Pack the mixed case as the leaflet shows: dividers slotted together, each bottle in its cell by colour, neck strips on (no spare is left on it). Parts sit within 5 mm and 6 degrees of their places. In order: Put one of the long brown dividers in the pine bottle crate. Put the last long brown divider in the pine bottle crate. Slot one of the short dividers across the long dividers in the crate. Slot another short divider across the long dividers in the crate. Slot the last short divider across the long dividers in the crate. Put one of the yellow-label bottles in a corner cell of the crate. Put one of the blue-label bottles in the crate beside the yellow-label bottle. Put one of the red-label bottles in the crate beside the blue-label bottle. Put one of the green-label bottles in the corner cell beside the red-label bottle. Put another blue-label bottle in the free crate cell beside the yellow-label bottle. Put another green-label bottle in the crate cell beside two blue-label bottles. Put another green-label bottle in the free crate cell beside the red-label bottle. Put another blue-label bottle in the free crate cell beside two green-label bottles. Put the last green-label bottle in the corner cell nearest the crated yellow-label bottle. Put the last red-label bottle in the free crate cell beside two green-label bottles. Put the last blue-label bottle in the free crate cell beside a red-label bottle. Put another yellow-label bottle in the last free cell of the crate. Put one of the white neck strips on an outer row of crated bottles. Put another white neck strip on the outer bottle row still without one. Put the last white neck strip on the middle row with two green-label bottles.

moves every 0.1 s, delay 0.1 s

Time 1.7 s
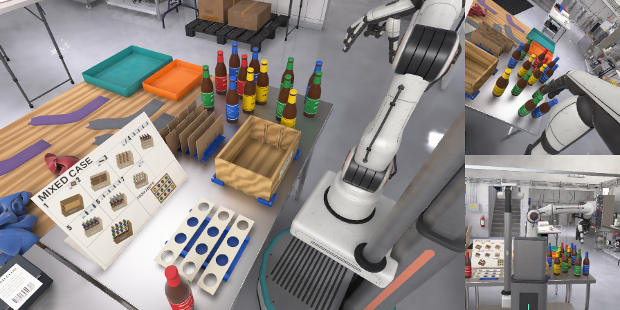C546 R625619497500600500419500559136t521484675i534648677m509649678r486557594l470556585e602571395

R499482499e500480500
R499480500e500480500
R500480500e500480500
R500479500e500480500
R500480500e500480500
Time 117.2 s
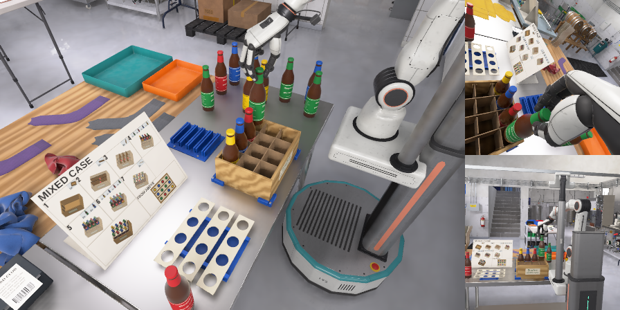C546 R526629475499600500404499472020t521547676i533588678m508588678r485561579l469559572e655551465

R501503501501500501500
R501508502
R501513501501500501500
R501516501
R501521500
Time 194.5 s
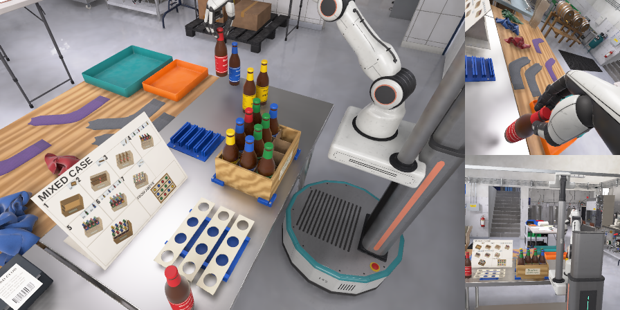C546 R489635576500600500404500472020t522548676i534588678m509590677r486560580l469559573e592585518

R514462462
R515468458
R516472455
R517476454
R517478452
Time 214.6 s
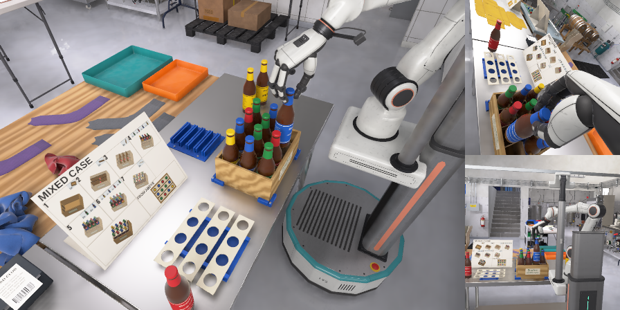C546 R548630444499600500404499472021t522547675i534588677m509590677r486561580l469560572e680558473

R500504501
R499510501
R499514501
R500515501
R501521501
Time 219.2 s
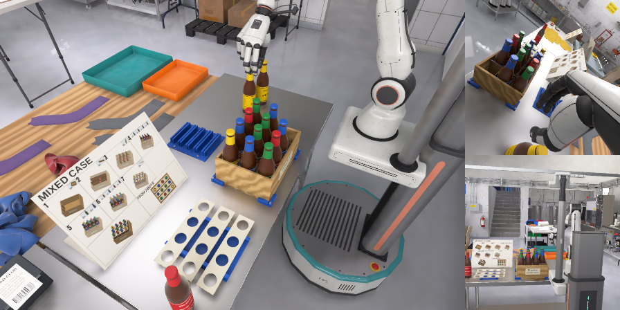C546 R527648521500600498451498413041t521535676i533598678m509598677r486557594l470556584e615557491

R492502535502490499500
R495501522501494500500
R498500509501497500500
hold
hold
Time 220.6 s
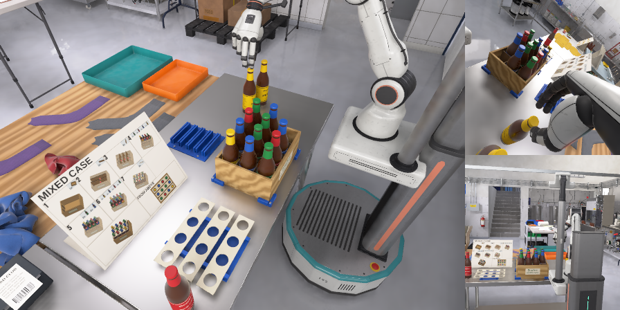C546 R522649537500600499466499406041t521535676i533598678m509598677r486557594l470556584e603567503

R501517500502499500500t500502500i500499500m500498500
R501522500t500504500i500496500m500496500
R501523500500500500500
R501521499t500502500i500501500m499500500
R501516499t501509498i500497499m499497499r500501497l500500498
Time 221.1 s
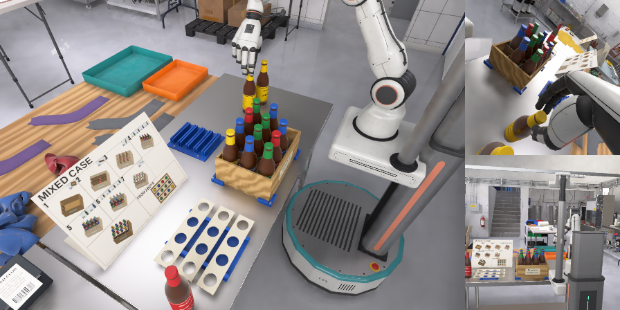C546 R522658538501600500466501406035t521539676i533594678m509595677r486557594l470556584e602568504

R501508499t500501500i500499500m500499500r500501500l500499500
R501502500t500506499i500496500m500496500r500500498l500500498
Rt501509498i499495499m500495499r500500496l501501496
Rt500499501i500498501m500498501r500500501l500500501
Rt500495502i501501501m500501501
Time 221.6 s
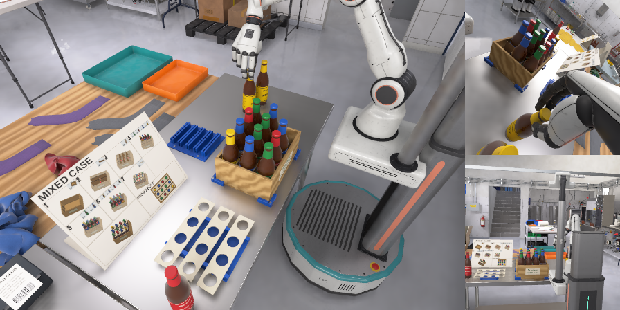C546 R522663538501600500466501406024t522546675i533591677m509592677r486557590l470556581e601569505

Rt500507498i500498499m500496498r500500502l500500502
Rt502521494i499491497m500490496r500500496l501501497
Rt503529490i498487496m499486494
Rt502521493i499491497m499489496r500500496l501501496
Rt502522493i498489497m499487496r500500496l501501497
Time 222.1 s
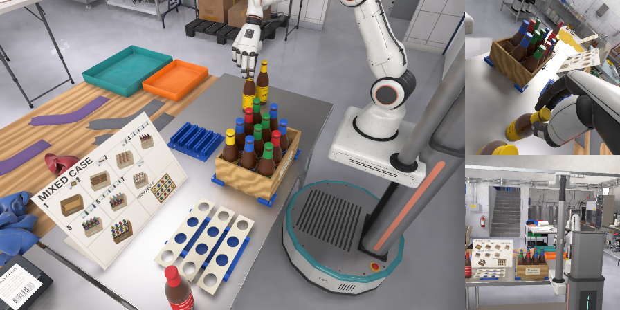C546 R522663538501600500466501406021t522547675i533589677m509590677r486557589l470556581e601569505

Rr500501496l501501497
Rr500501496l500501497
R501495500t502523492m500487495r499501496l500501497
R501489500
R501475499t502527491i498487496m500485494r499501497l500501497
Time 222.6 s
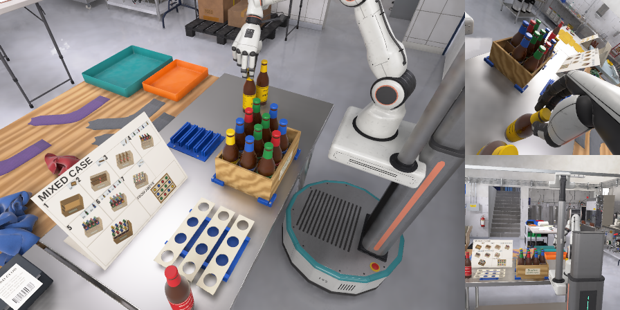C546 R522662538501600500466501406021t522547675i533589677m508590678r486558583l470558575e601569505

R501464499t502529489i498486495m500484493r500501497l500501497
R500460499r500502498
R500465499r500502498
R501480500
R501493500
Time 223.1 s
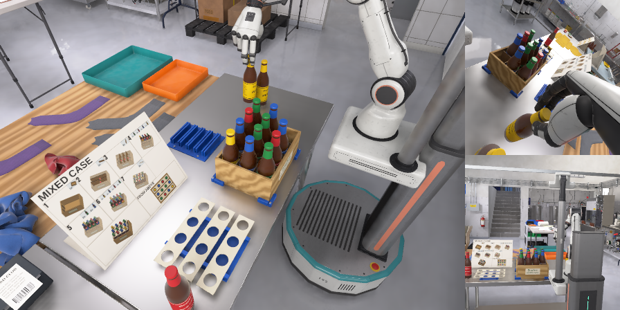C546 R522645537500600501466501406021t522547675i533588677m509590678r486560580l469559572e604566502

hold
hold
R511493493500498500500
R522488485500495500500
R531482477500493500500
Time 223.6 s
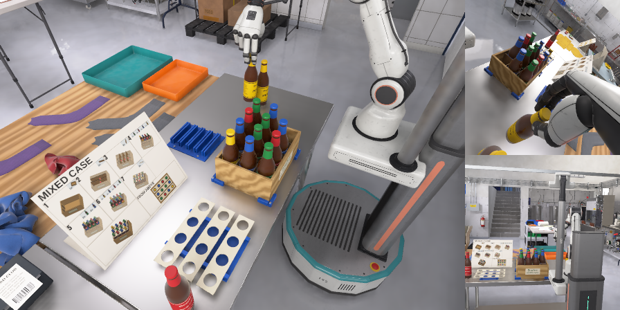C546 R525644536501600501468501405021t522547675i533588677m509590678r486560579l469559572e605565501

R535480471500492500500
R535479468499491499500
R534478466499490499500
R531478463499490499500
R529477461499491498500
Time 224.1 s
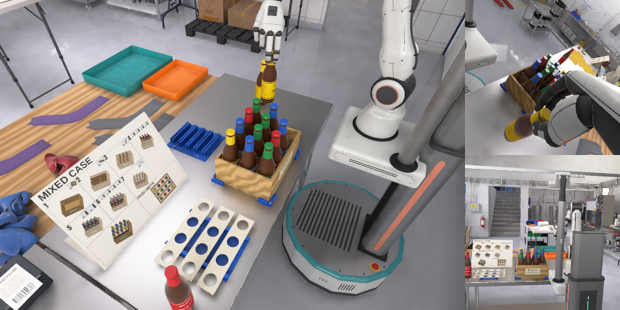C546 R543634519499600502485501401021t522547675i534588677m509590678r486560579l469559572e619555488

R524477460499491498500
R521477457498490498500
R518478455498489498500
R514480453498490498500
R510482452498490499500
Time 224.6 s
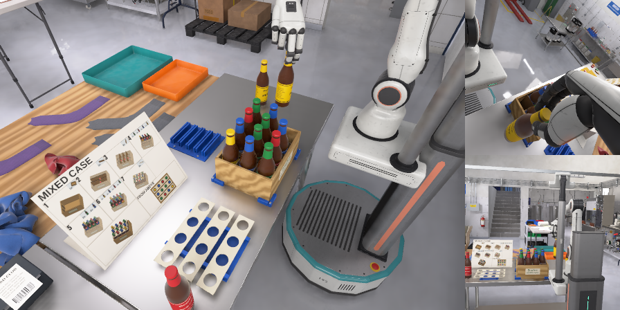C546 R554624498499600501502501400021t522547675i534588677m509590678r486560579l469559572e634550474

R506484450498490499500
R502489449499490499500i498487497m499483493
R499495449498490499500
R497506453498491500500t501528490i499493498m499481492
R496516462498493500500
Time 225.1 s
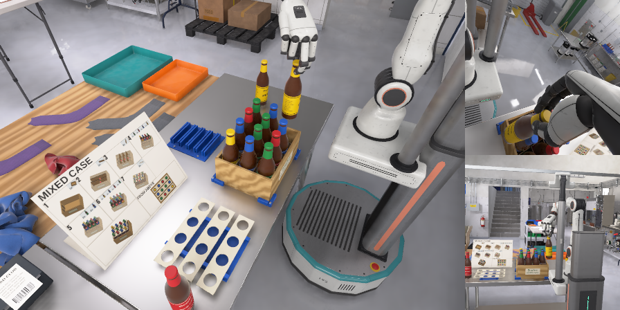C546 R557619469500600501523501403017t523548675i533583676m508591678r486560579l469559572e641550468

R497522475498496500500
R498522488
R500513497498499501500
hold
hold
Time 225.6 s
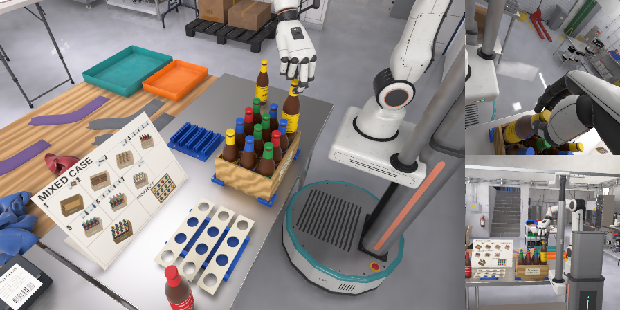C546 R555629459501600501528500404017t523549675i533584676m508591678r486560579l469559572e639550468

R501498500
R501496500t499527490m500480491
R501484500
R501469500
R500456500
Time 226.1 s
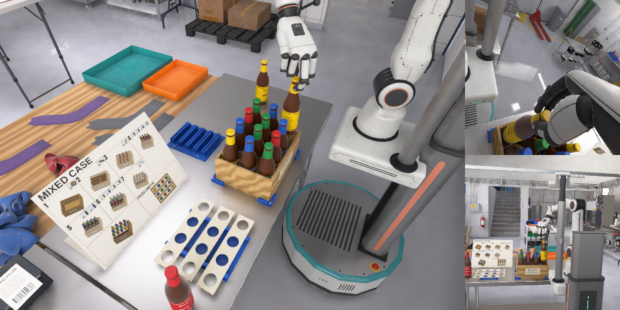C546 R555625459500600500528500404017t523549675i533584676m508591678r486560579l469559572e640550468

R498448499
R492447493
R484452485
R474463477500500500500
R466475470
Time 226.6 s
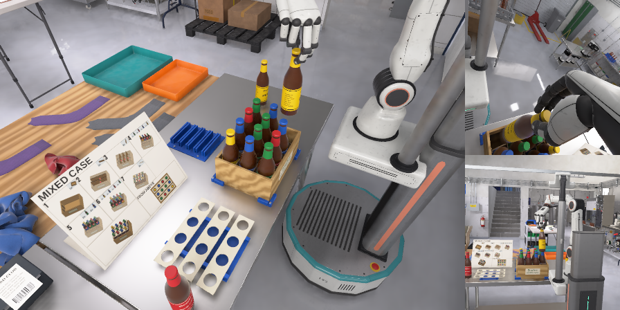C546 R551601456500600500528500404017t523549675i533584676m508591678r486560579l469559572e637550469

R462487467499500501500
R460494465
R461498465498501502500
R461499465
R461499465t498527490i499494498m500480490
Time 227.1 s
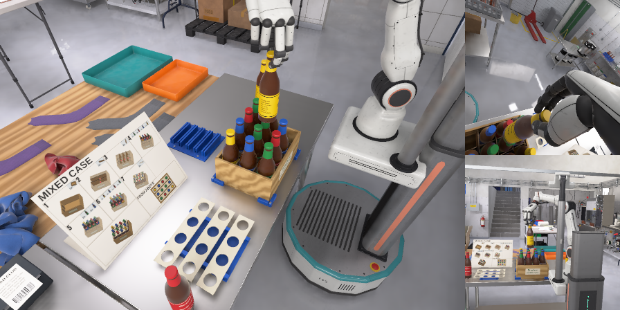C546 R528594436500600500528500404017t523549675i533584676m508591678r486560579l469559572e615554468

R461499466498500503500
R461502466
R463507467
R466519469498500502500
R470530474
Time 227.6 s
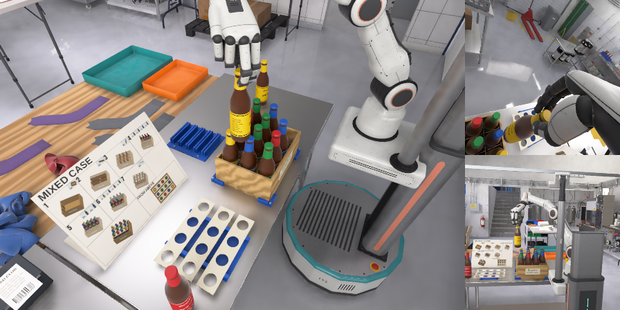C546 R508596418500600499528499404018t522548675i533583676m509591678r486560579l469559572e590567461

R478539481498500503500
R485545487
R491549492
R495551496
R499552499
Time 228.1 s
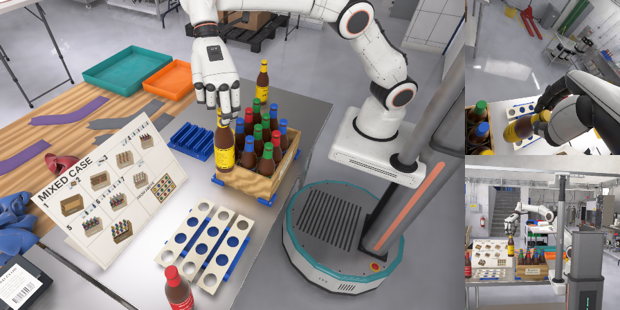C546 R496622407499600498528498404018t522548675i533583676m509591678r486560579l469559572e582574457

R501552501
R502552501i499495499m499479490
R502549501
R502542501
R502531501
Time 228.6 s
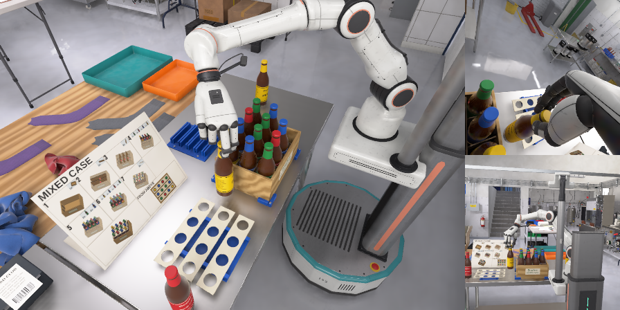C546 R496652407498600498528498404018t522548675i533583677m510591678r486560579l469559572e583573457

R502515501
hold
R501496501
hold
hold
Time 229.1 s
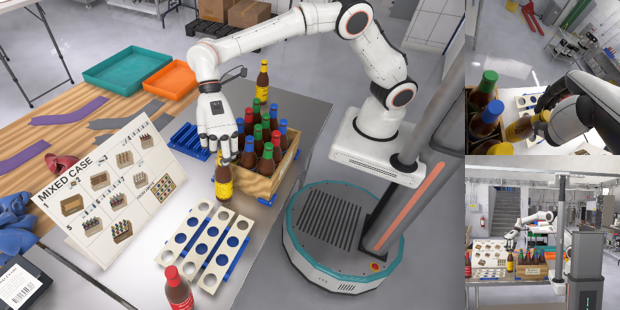C546 R495658407498600497528498404018t522548676i533583677m510591678r486560579l469559572e582574457

hold
R502497501
hold
R502497501
Ri499496499m498478490
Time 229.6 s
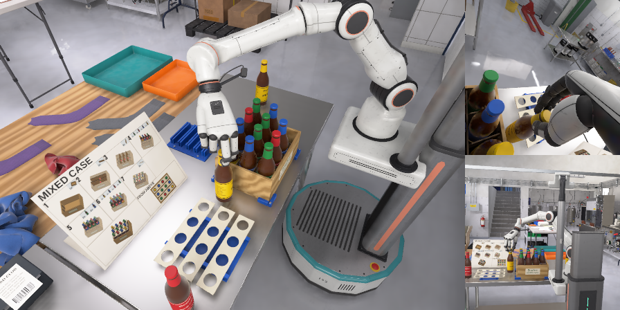C546 R496658407498600497528498404018t522548676i533583677m510591678r486560579l469559572e582574457

hold
hold
R503501500
R503504500
R503505501
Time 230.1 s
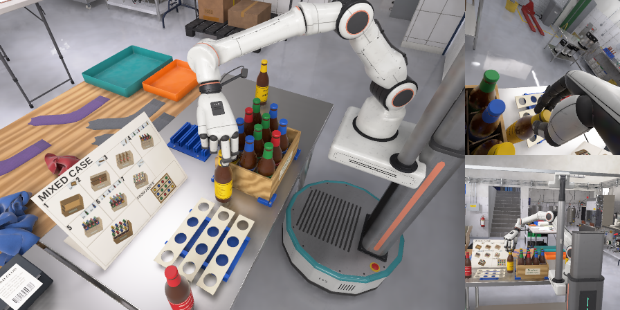C546 R496659407498600497528498404018t522549675i533584677m508591678r486560579l469559572e582574457

R502504501
R502501501
R502500500t499520493i499497498m500483492
Rt500507498i500499500m500494498
Rt500499500i500501500m500501500
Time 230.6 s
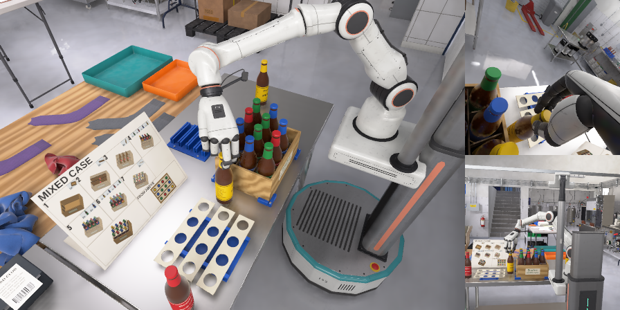C546 R496662407497600497528498404018t522548675i533584676m509591678r486560579l469559572e582574457

Rt500499500i500501500m500501500
Rt500499500i500502500m500502500
Rt500498500i500503500m500502500
Rt500493500i500507501m500505500r500499502l500499502
R501499501t500485500i500513501m500510500r500496504
Rt500482501i500518501m500514500r500498509l501497507
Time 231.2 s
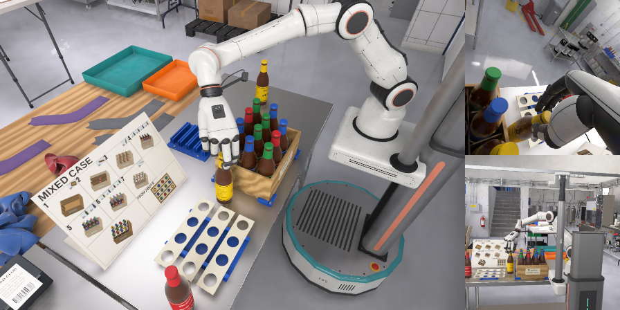C546 R496662407497600497528498404027t521544676i533588677m508595678r486560580l469559572e582574457

Rt500487501m500510500r500499506l501498504
Rm500503499r500500504l501498507
Rm500499500r500500503l501499506
hold
Ri500501500r500500503
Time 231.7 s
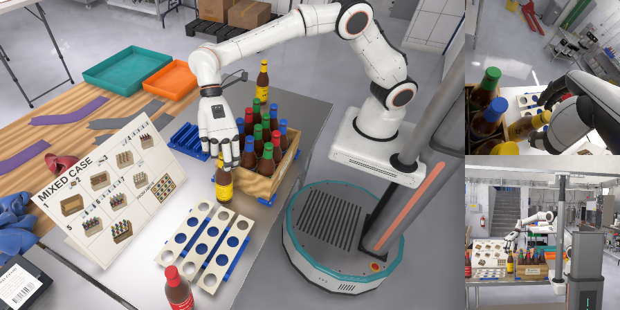C546 R496662407497600497528498404059t521526677i533606678m508607678r486557589l470555583e582574457

R502496500r500500503l500500501
R501484500r500500503
R501472500
R502467501
R502469501
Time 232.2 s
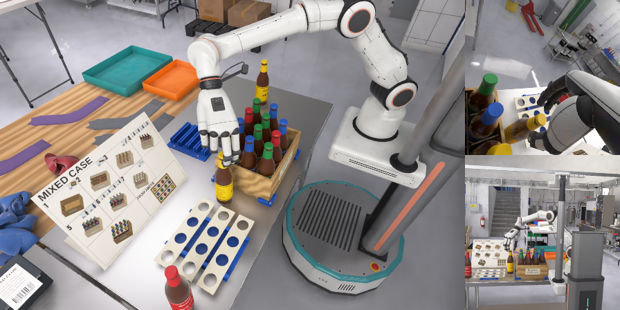C546 R496654407497600497528498404060t521526677i533607678m508607678r486557593l469555584e583573457

R501481501
R501494500
hold
hold
R498499498502500499500t500504500i500497500m500497500
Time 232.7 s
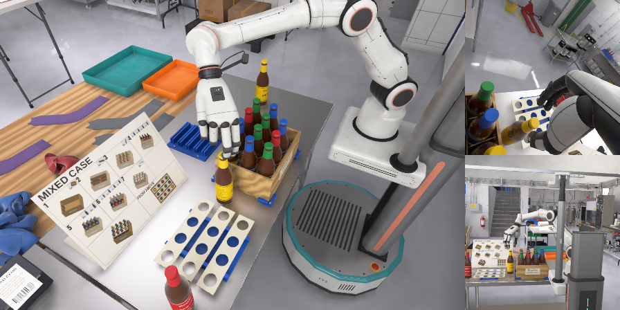C546 R496648407497600497528498404060t521526677i533607678m508607678r486557593l469555584e584572458

R495499496504500497500t500506500i500495500m500494500
R497500497
Rt500505500i500495500m501494500
Rt500504500i500495500
Rt500507499i500497500m500496499r500500499l501500499
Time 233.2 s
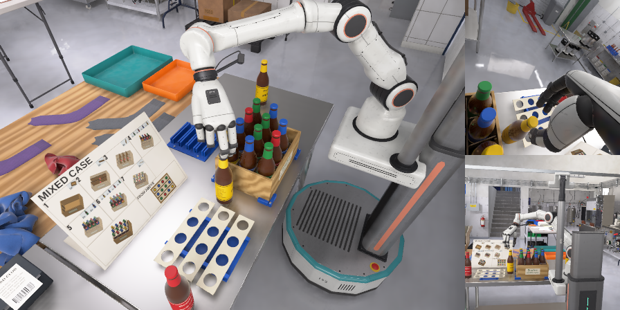C546 R494648407500600501528501404046t521533677i533600678m509599678r486557593l469555584e581576456

R501499500t500502500i500498500m500499500r500500501l501500500
hold
R501500500l500500501
R501508501
R501518501t500503500i500497500m500497500
R501524501t500504499i500499500m500498499r500500499
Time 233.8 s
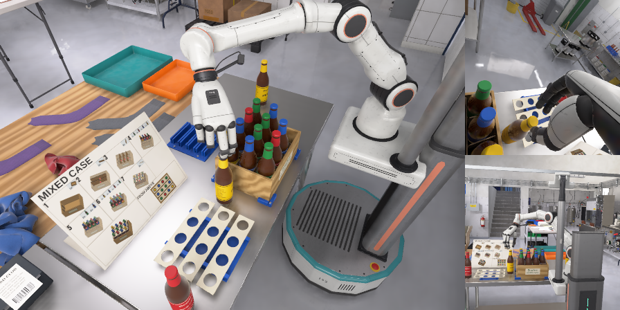C546 R494649407500600501528501404041t521535677i533597678m509598678r486557594l470555585e580576456

R501524500t501511498i500495499m500495498r500500497l500500498
R501522500t500501500i500499500m500499500r499500500l501500500
R501517500t500506499i500497499m500497499r500500499l501500498
R502510501t499496501i500500501m500500501r500500502l500500501
Rr500500501l500500501
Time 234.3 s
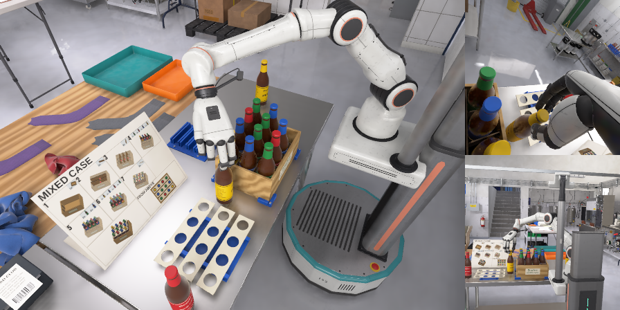C546 R494661406500600501528501404031t522542676i533594678m509594677r486557593l470555584e578578456

hold
Rt500502500i500497500m500498500
Rt500505500i500494500m500495500
Ri500494500
Rt500504500i500497500m500495500
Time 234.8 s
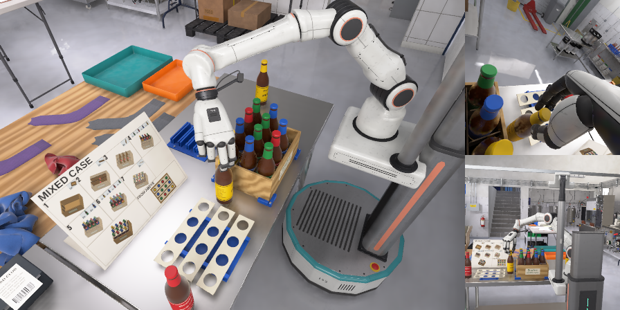C546 R494663407500600501528501404028t521542676i533591678m509591678r486557594l470555585e579578456

Rt500505499i500496499m500498499r500500499
Rt502518495i499490497m499492497r500500496l501501497
Rt503529490i498485495m499487494l501501496
Rt503532488i497483494m499485493r500500496
Rt503532488i497482493m499484493r500500496l501501496
Ri497482494r500500496
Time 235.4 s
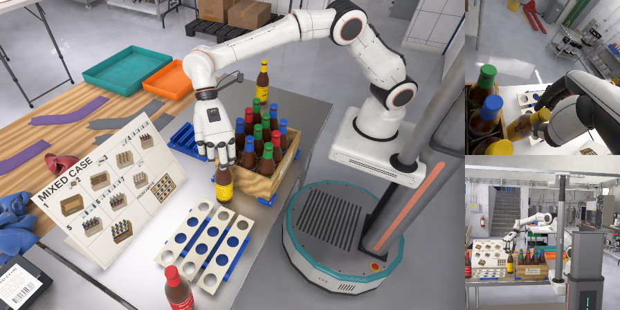C546 R494663407500600501528501404021t522546676i534588678m509588677r486557590l470556581e579578456

Rr500501496l501501497
R501495500m500485494r500501496l500501497
R501491500
R502483500r500501496l500501497
R502474500
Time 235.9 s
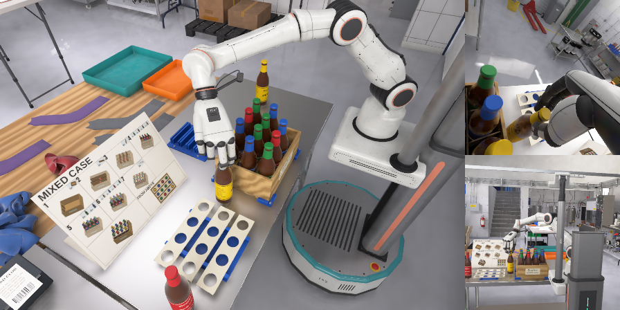C546 R494662407500600501528501404021t521546676i534588678m508588678r486558584l470558576e579578456

R501462500r499501497l500501497
R501454500
R502452501r499502498
R502454501500501500500
R501463500
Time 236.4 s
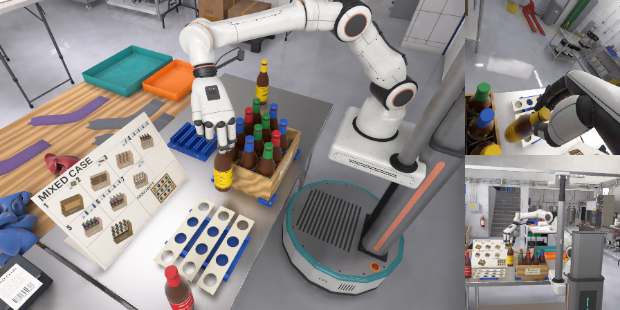C546 R494643407500600500528501404021t521546676i534588678m509588678r486559580l469559573e581575456

R502473500
R502486500
hold
hold
hold
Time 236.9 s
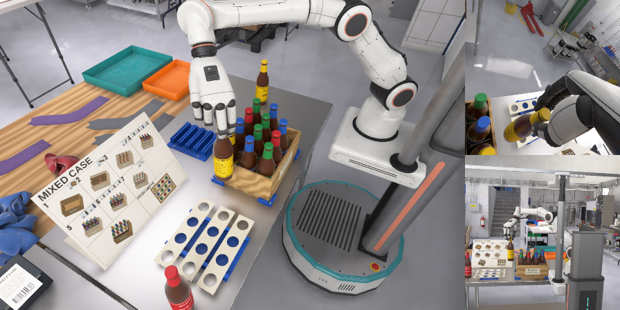C546 R494631407500600501527501404021t521546676i534588678m509588678r485560580l469559572e581575456

hold
R502483501
R503467502
R506454505
R510449508
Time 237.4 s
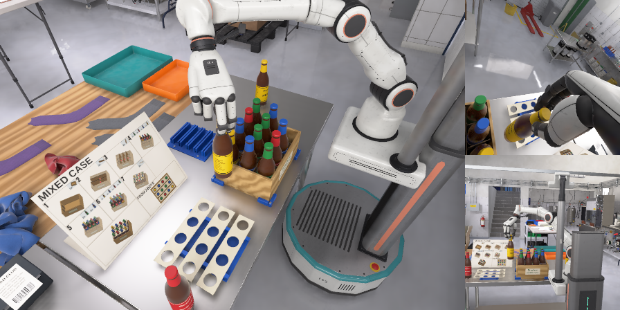C546 R494625407500600500527500404021t521546676i534588678m509588678r485560580l469559572e580576456

R515448512
R520452516
R527457522i496481494r500501499
R533463528500500499500
R538473532
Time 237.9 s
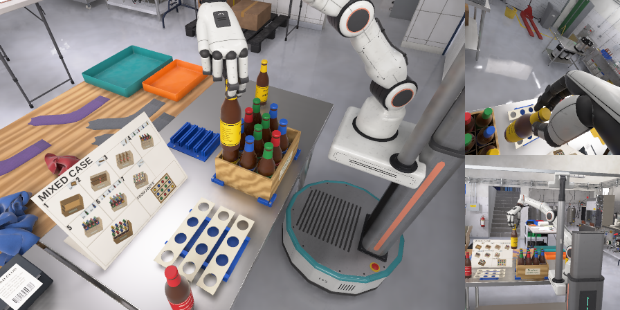C546 R501602413499600500527500404021t521546676i534588678m509588678r485560580l469559572e585571459

R540481534
R541489535
R543495536
R543499537
R542500536500499498500
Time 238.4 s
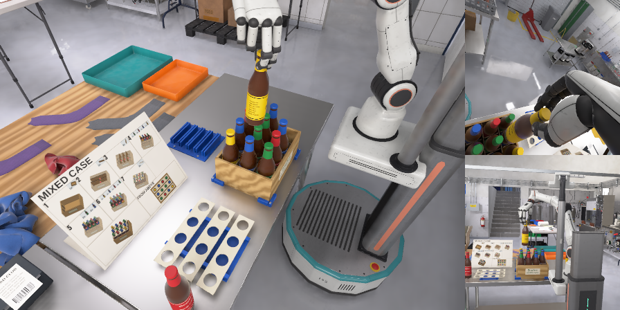C546 R523592433498600499527500404021t521546676i534588679m508588678r486561579l469559572e609556467

R542502536
R542505536
R540513534
R536523531
R529535525
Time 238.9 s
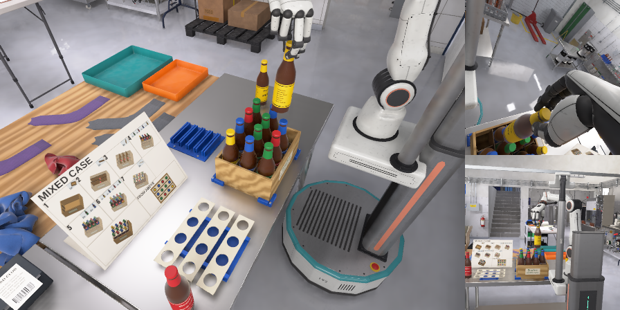C546 R545596451498600498528498404021t521546676i534588679m508588678r486561579l469559572e632550469

R520543518
R512550510
R505550504
R502541501
R502529501
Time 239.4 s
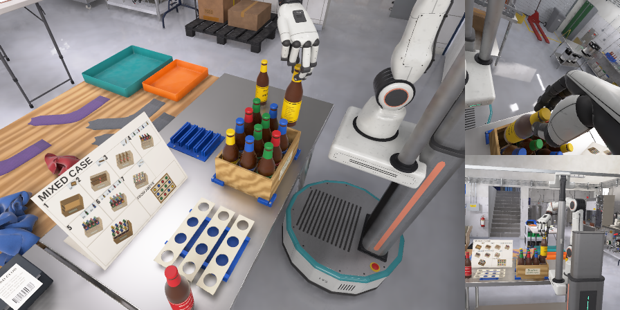C546 R555620460500600499528499404021t521546676i534588679m508588678r486561579l469559572e640550468

R502514501500500501500
R501503501
hold
hold
R502503500
